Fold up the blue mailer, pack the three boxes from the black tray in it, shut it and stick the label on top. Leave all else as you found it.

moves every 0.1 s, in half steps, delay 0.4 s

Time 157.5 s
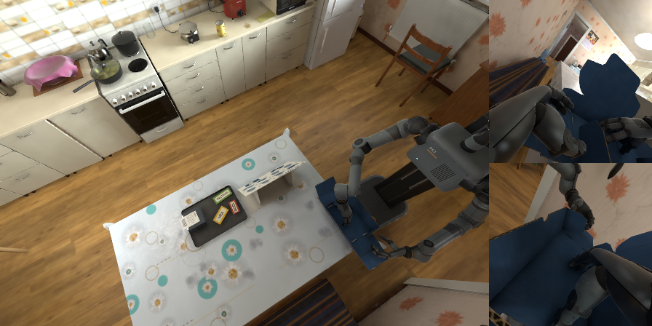C564 R632845325494600496543499410096t517487622i529606623m506607624r482607621e668801422 L672835282432522570572500570062t517493624i527414625m506414625r484414620e797820309

L417506432
Rm500500502 L410506440
L407508454
L414512483
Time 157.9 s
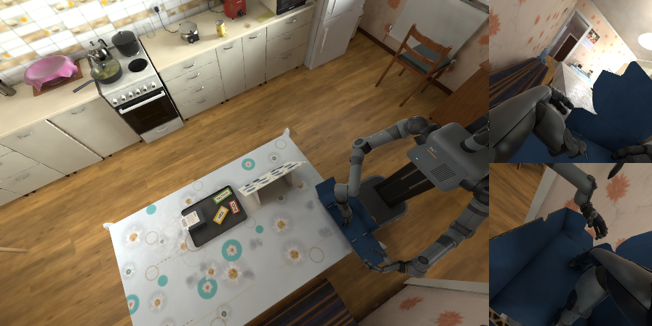C564 R632845325494600496543499410096t517487622i529606623m506607624r482607621e668801422 L655835263434522572573500568062t517493624i527414625m506414625r484414620e779819296

L430514513
Rm500501501 L462514534499500497500
L497512544499506497500
L525510545500514500500
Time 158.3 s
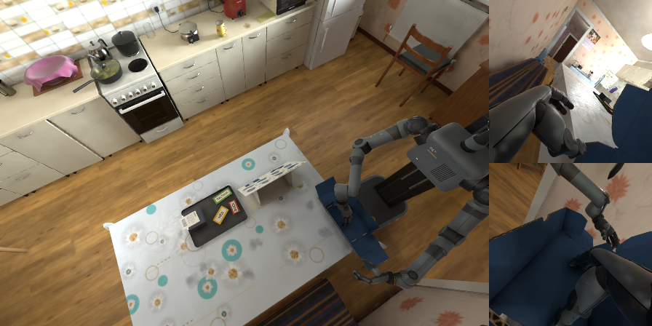C564 R632845325494600496543499410096t517487622i529606623m506607625r482607621e668801422 L639835252434521572574500568062t517493624i527414625m506414625r484414620e756813287

L538506544500520500500
L537506547500526500500
L526504554503530499500
L511504558503530499500
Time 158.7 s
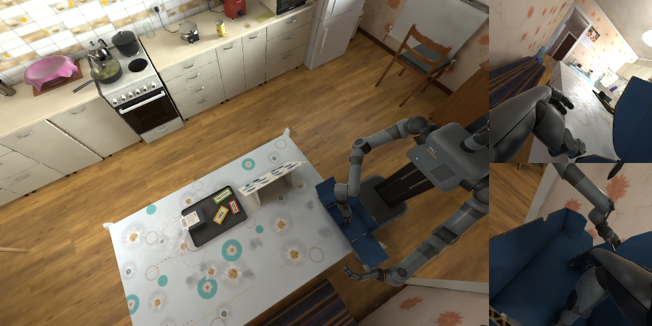C564 R632845325494600496543498410096t517487622i529606623m506608625r482607621e668801422 L629836257435523573575500566062t517493624i527414625m506414625r484414620e750812288

L497504561500526500500
L480504561500516500500t501502499
L469504554t501503499
L462504541500498500500
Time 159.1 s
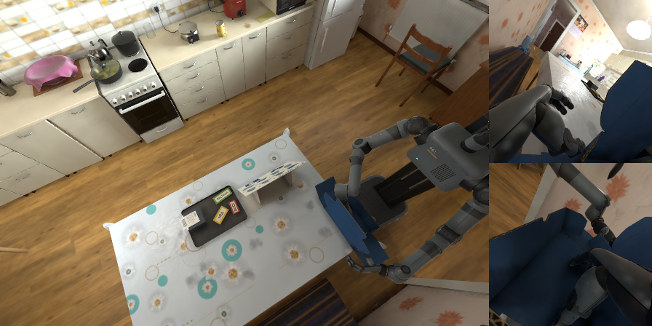C564 R632845325494600496543499410096t517487622i529606623m506607625r482607621e668801422 L637837268449522583585500552061t517491624i527414625m506414625r484414620e756814289

L456502523500492500500
L454504512501488498500
L455504504501490498500
L456506497500492500500t500499501
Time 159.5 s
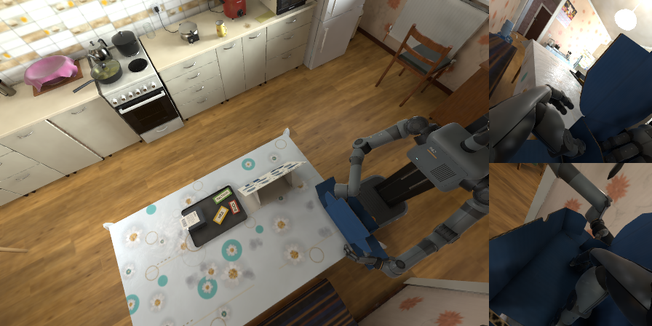C564 R632845325494600496543499410096t517487622i529606623m506607625r482607621e668801422 L635837281460522589591500541062t517493623i527414625m506414625r484414620e754815291

L458504492500492500500
L469504492t500498501
L485504494
L512504496500502500500t500497500
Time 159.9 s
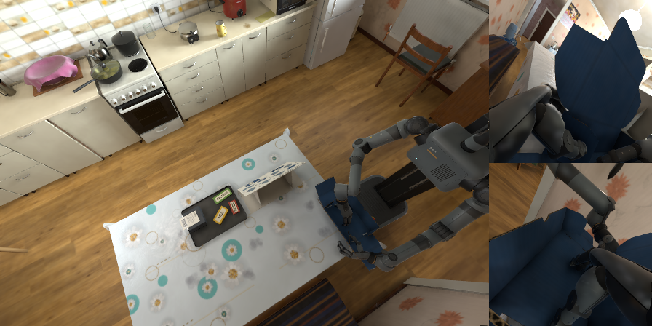C564 R632845325494600496543499410096t517487622i529606623m506607625r482607621e668801422 L627837285456522587589499546064t517495623i527414625m506414625r484414620e749815294

L540504497500508500500
L557504493500514500500t499497500
L560504490500516500500
L553504491500518500500t499499500
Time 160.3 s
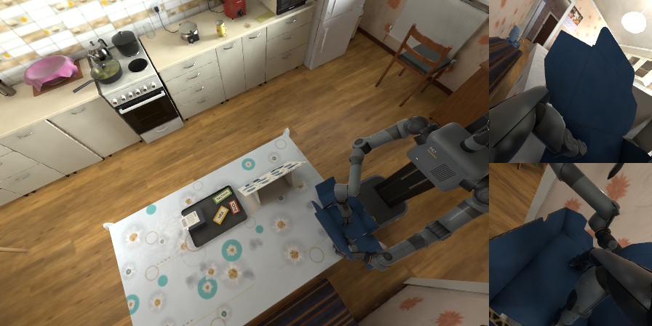C564 R632845325494600496543499410096t517487622i529606623m506607625r482607621e668801422 L620837285452522585587500549064t517495624i527414625m506414625r484414620e744813294

L543504494501520498500t500501500
L532504491501520498500
L522504487500516500500
L506502479502510501500
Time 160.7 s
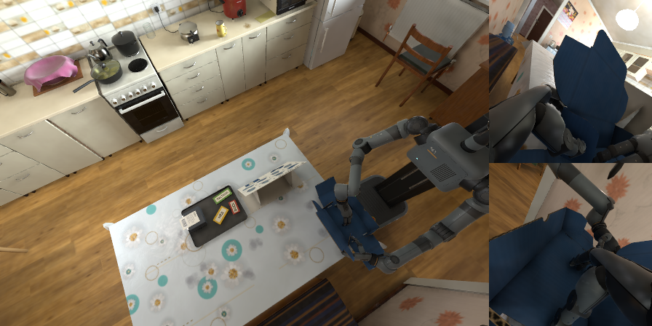C564 R632845325494600496543499410096t517487622i529606623m506607625r482607621e668801422 L631837284459522589591500542061t517492624i527414625m506414625r484414620e751815292

L495502470502506501500
L495502459500504500500
L501502455
L503500465
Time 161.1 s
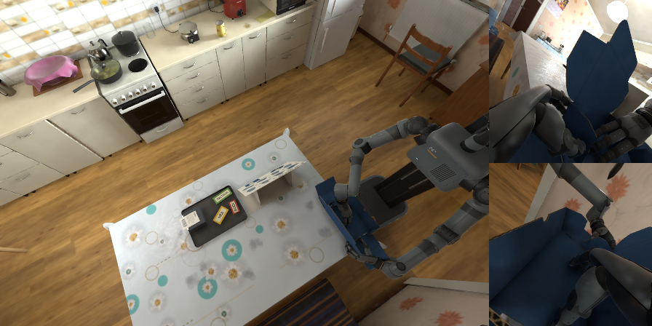C564 R632845325494600496543499410096t517487622i529606623m506607625r482607621e668801422 L640837283471523593596500529062t517492624i527413625m506414625r484414620e753813289

L503500476
L502502486
hold
hold
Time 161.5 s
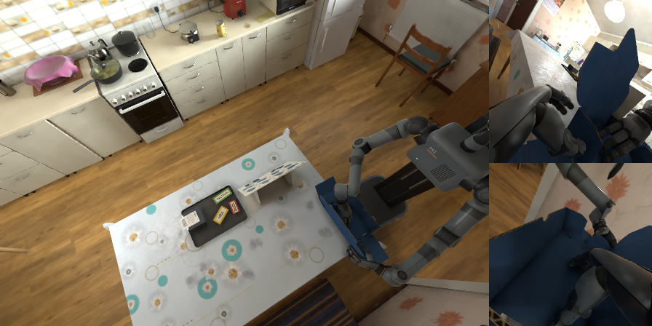C564 R632845325494600496543499410096t517487622i529606623m506607625r482607621e668801422 L640836275474522594596500526062t517492624i527414625m506414625r484414620e748809285

hold
Lt500501500i500499500
Lt500505500i500494501m500510498r501506499
Lt500512500i501489501m500533480r502523491
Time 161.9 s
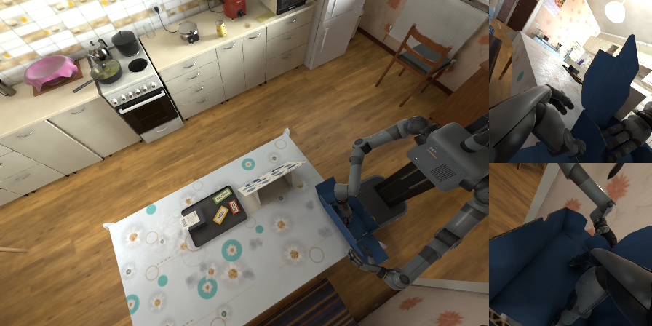C564 R632845325494600496543499410096t517487622i529606623m506607625r482607621e668801422 L641836272474522594596500526062t517492624i527414625m506414625r484414620e747808283

Lt500517499i501484499m500539462r503540470
Lt501513499i501490499m500528459r502537456
Rm500500501 L497504497t501509498i501493498r501520459
hold
Lm500501494r500501491
R499524502 Lm500500496r500500497
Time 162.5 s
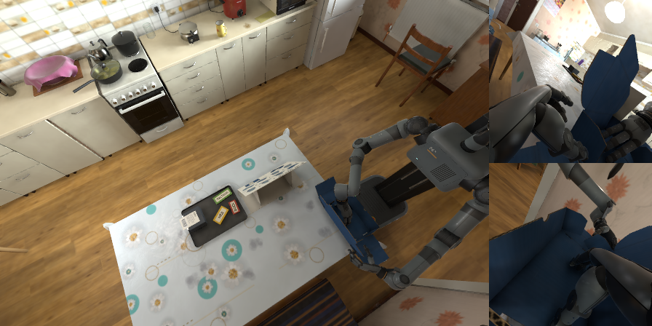C564 R632845325494600496543499410096t517487622i529606623m506607625r482607621e668801422 L641836272474522594596500526063t516501624i528405626m506438613r485431615e747808283

Lr500500498
L499502497
L509496493503498499500
L524488488505494498500
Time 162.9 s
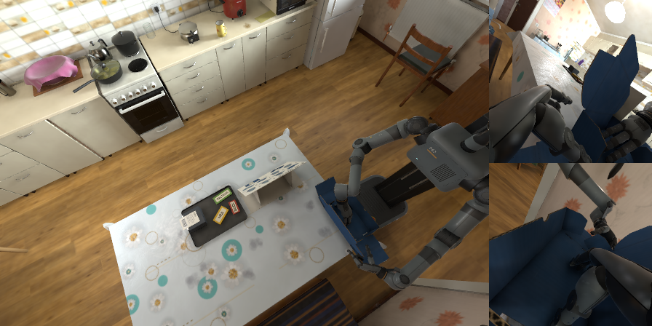C564 R632845325494600496543499410096t517487622i529606623m506607624r482607621e668801422 L641836272474522594596500526068t517512622i529398625m506456579r487460569e747808283

L545474486508488497500
L558466489510486496500
L551468512512484496500e590526517
L535478542512486496500
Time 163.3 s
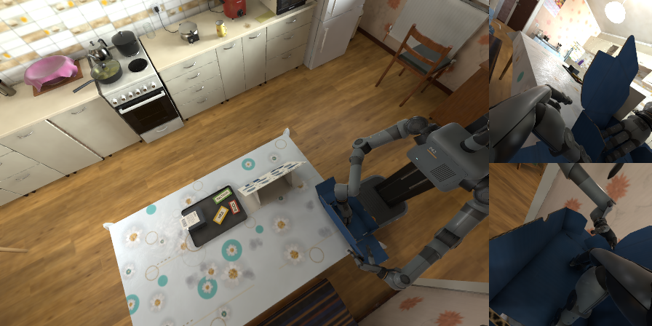C564 R632845325494600496543499410096t517487622i529606623m506607624r482607621e668801422 L642835272474522594596500527069t517513622i529399625m506456575r487460567e749808283

L518488574512488496500
Rm500500502 L504496590510488497500
L499504582508490497500
L498510558507494499500t500497501i500499500
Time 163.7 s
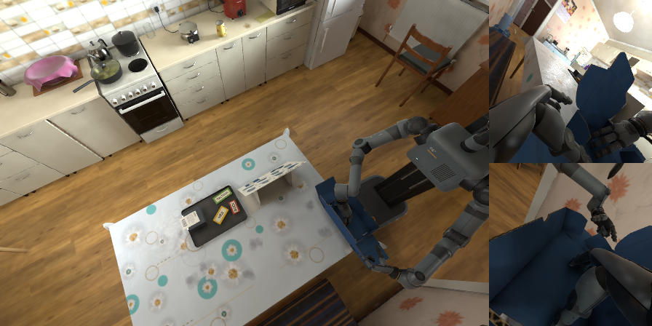C564 R632845325494600496543499410096t517487622i529606623m506607624r482607621e668801422 L653828271465517592593495537069t517513622i529399625m506456575r487460567e766814286

L499518530504496500500
L497522507
L496520498
Rm500499501 L496518498
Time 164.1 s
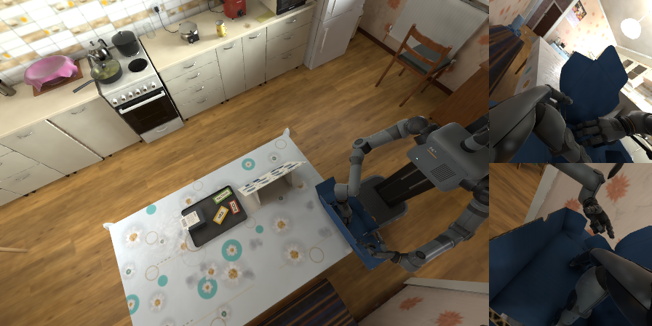C564 R632845325494600496543499410096t517487622i529606623m506608624r482607621e668801422 L656826288457512589589490544069t517513622i529399625m506456575r487460567e779819296

L497516497499500502500t498499500
L497516497t497494501i500503500
L497518497t496493500i499505500
L497520497500502500500i500504500
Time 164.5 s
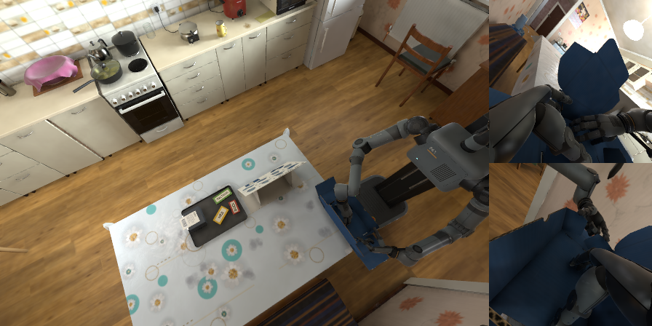C564 R632845325494600496543499410096t517487622i529606623m506607625r482607621e668801422 L656829292455510589588489546067t519510623i529398625m506456575r487460567e780820299

Rm500499502 L497522497499502502500t496494501i500504501m500500499
L495524496497500501500t496482501i499516501m500500497r500500498
L495526496497500501500t496470499i498528499r500500497
L495526496499500502500t496469496i498529496m500500497r500500497
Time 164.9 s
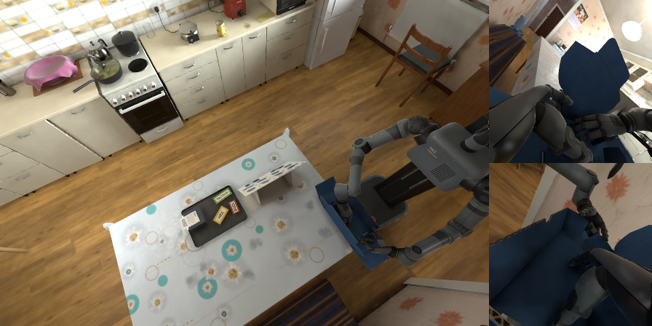C564 R632845325494600496543499410096t517487622i529606623m506608624r482607621e668801422 L656829292455510589588491546061t521506624i528401625m506456575r487460567e780820299

L496522494499500502500t496479495i499521494m500500497r500500497
Rm500499501 L496520494498500504500t495496498i500503498m500500497r500500497
L496520494498500506500t494509501i501489502m500500497r500500497
L496522494498500506500t492516502i502483503m500500505r500500505
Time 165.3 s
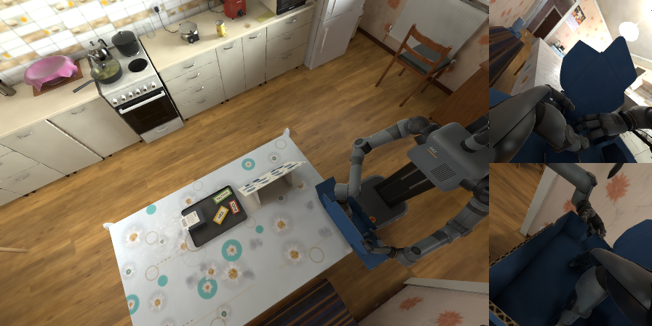C564 R632845325494600496543499410096t517487622i529606623m506607625r482607621e668801422 L655831292455511589589494546029t523484625i526422627m506456573r487460565e779821300

Lt490522501i502477502
Rm500498502 L495526496498500499500t488529499i503470500
Lt486533497i503467498
Lt485529496i502473497
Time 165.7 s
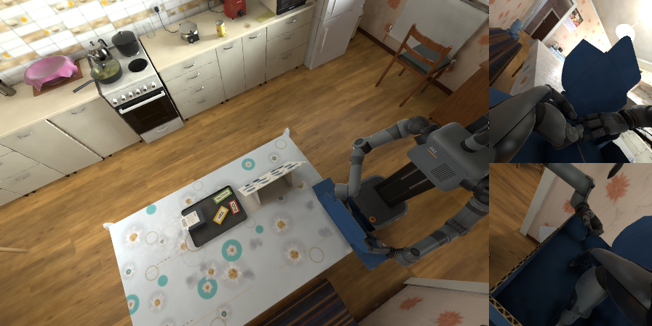C564 R632845325494600496543499410096t517487622i529606623m506608625r482607621e668801422 L655832292455510589589497546005t525470622i525439622m506456570r487460562e778821301

Rm500497502 L500532496t485522495i502481497
Lt484515495
Li501494498
Lt483509496i500497499
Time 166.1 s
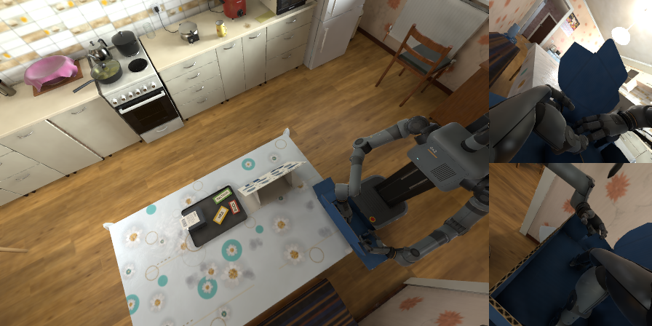C564 R632845325494600496542499409096t517487622i529606623m506608625r482607621e668801422 L654831292454510588589501546041t523492624i527413625m506456575r487460567e777821301

Rm500496501 Lt482506496i500500499
Rr500499500 Lt481504496i500501499
R498520499t500506501i499494501m500492500r501493500 Lt480502496i500502500m500501499
R499510502t500511501i499489501m500487500r501488500 Lt480500496i500502500
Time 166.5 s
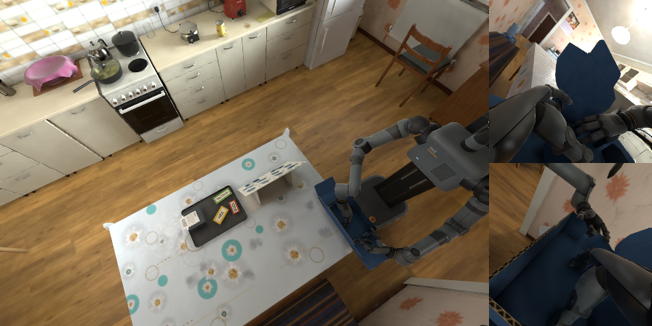C564 R632845325494600496542499409096t517487622i529606623m506608625r482607621e668801422 L654831292454510588589501546062t523506623i529400624m506456575r487460567e777821301

R500492504i499492501r501489500 Lt479500496
R499468508507500499500t500507501i499494501m500493501r500495500 Li500501501
R498442506500500496500t500507500i499491500m500494500r500495500 Li500501501
R498432506491500494500t500507500i499490500m500495500r500495500 Lt480505496m500499501
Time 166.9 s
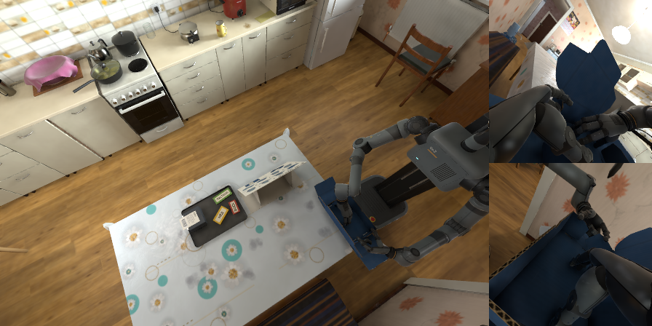C564 R632845325494600496542499409096t517488622i529605624m506608624r482605621e668801422 L654831292455510589589500546059t522506622i528405624m506456575r487460567e777821300

R495428511486500492500i500497500m500495500r500495500 Lt480506496
R495432517483502489500t499504500i500497500m500495500r500495500 Li500499500
R491446533479508487500m500495500r500496500
R485464552479516487500i500501499m500499500
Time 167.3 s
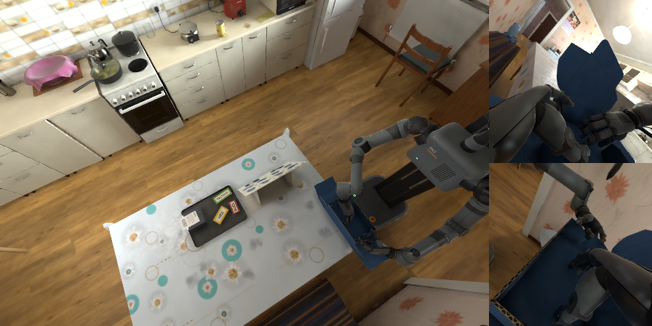C564 R633838326495600498542500409078t517500624i528593625m506596624r483594621e667800423 L654831291454510588589500546052t521501622i528409625m506457574r487460567e777821300

R480478570479520489500t500509500i500498500m500499500 Lm500500501
R479488578479522489500t500501500i500499500m500498500 Li500498499
R478494580479524487500
R477494577479524487500
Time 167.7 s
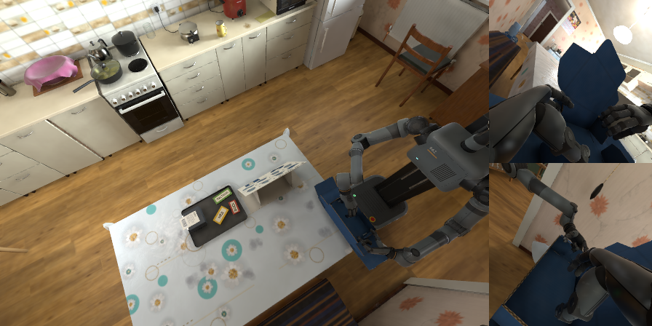C564 R633823331501599485540485409065t517506623i527587625m506589624r484588621e667800431 L654831291454510588589499546051t520501622i527411625m506456575r487460567e777821300

R482494562485518490500 Lm500499501
R485498542490512494500 Li500496500
R490502520495508496500
R494504504
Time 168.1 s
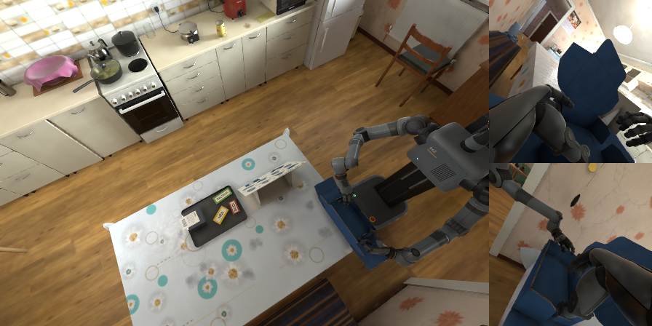C564 R631818345504595470525470408060t517510623i527586625m506587624r484587621e676805447 L654831291454510588589499546051t520501622i527412625m506456575r487460567e777821300

hold
hold
Li500497499m500500499
hold
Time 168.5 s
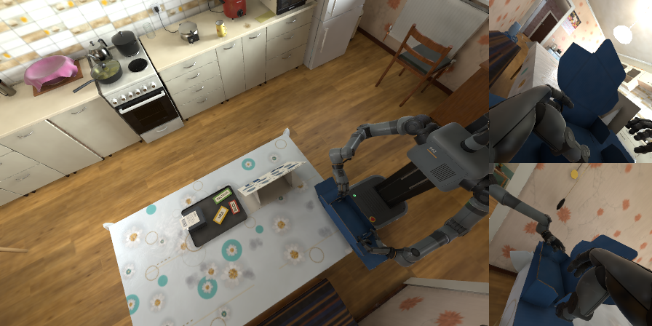C564 R628816358505591458511458410062t516508623i527586625m506587624r484587621e684807455 L654831291454510588589499546051t520501622i527411625m506456576r487460567e777821300

hold
R492506493 Li500496500m500501500
R490508492
Li500496500
hold
Li500496499
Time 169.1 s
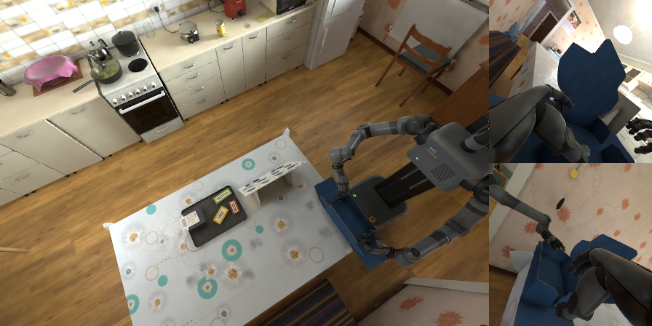C564 R628816358505591459511458410062t516508623i527586625m506587624r484587621e684807455 L654831291454510588589499546051t520501622i527412625m506456575r487460567e777821300

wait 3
L503536499501500498500
L504536500502500496500
L504536500502500496500
L503536499504500495500
L503534499504500495500i500495500
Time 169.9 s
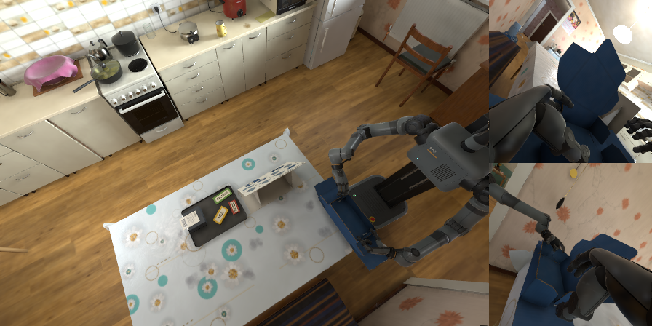C564 R627817357505591459511458410062t516508623i527586625m506587624r484587621e683807454 L654831291454510588589499546051t520501622i527411625m506456575r487460567e777821300

L503534499502500494500
L503536499503500493500
hold
L503536499t484506496
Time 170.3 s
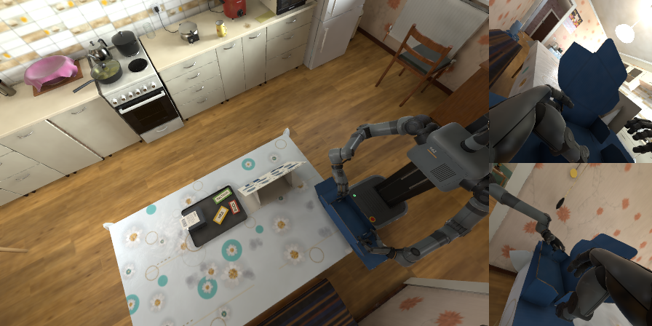C564 R627817357505591459511458410062t516508623i527586625m506587624r484587621e683807454 L654830291455510589589497546051t518501622i527411625m506456575r487460567e777821300

hold
hold
Lt485504497
Lt484506496
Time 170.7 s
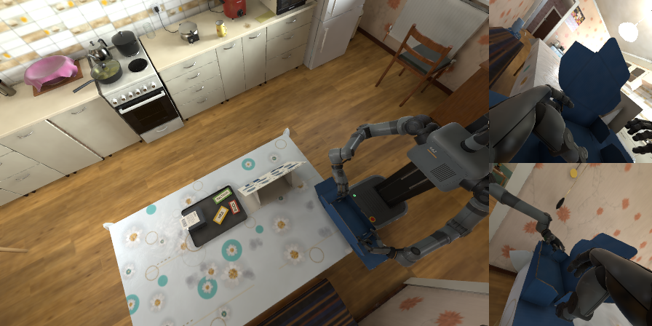C564 R628817357505591459511458410062t516508623i527586625m506587624r484587621e683807454 L654830292455510589589494546052t516502621i527411625m506456575r487460567e778821299

Lt485504496i501495498
Lt484505496
Lt484506496m500499500
Lt485503497
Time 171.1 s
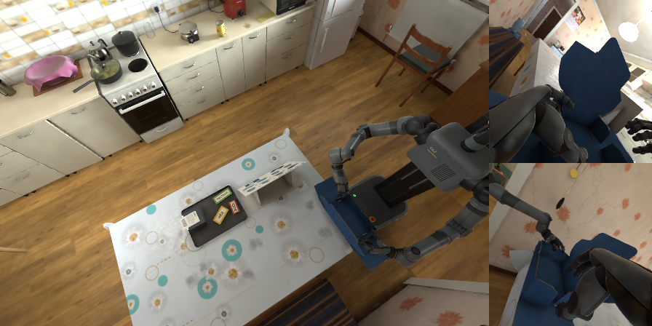C564 R628817357505591459511458410062t516508623i527586625m506587624r484587621e683807454 L654830292455510589589494546053t516503621i527411625m506456575r487460567e778821299

L503536499503500497500
L503536499504500495500
L501536498505500493500t484506497
L502534496505500493500t485503497i501493500m500501500
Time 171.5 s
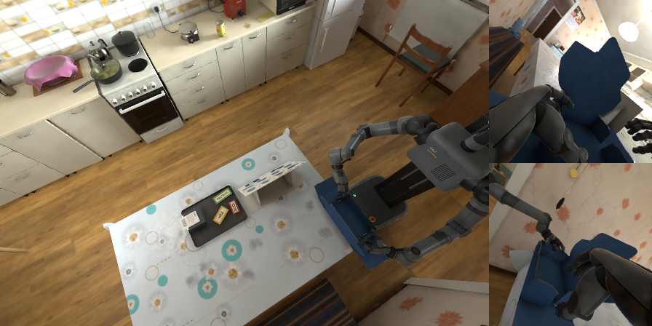C564 R628817357505591459511458410062t516508623i527586625m506587624r484587621e683807454 L654830292455510589589494546053t516504621i527412624m506456575r487460567e778821299

L502536496506500491500t485505497
L501536498506500491500t487502497
L501536498504500491500t487504497
Lt488501497
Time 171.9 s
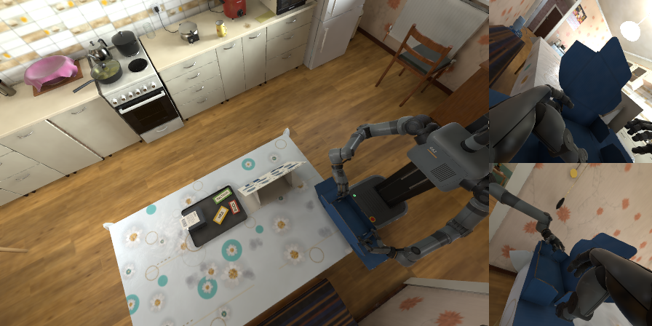C564 R628817357505591459511458410062t516508623i527586625m506587624r484587621e683807454 L655830292455510589589492546054t515505621i527412624m506456575r487460567e778821299

L499534497505500493500t489501497
Lt490500498i501492499
L500536496
Lt492501499
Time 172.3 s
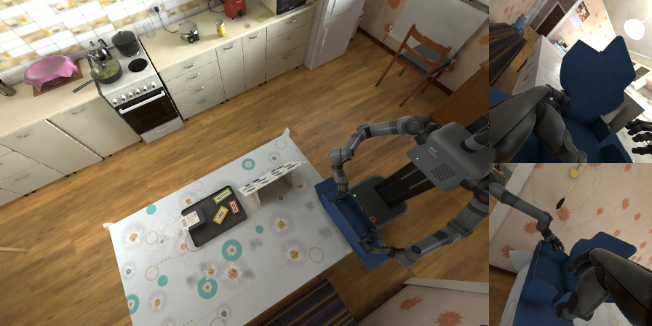C564 R628817357505591459511458410062t516508623i527586625m506587624r484587621e683807454 L655830292455511589588489546056t513506620i527412625m506456575r487460567e779820298

hold
hold
L499534497505500493500t492503498
L499534497506500491500t493500499i501492498
L500534496506502491500t494500499
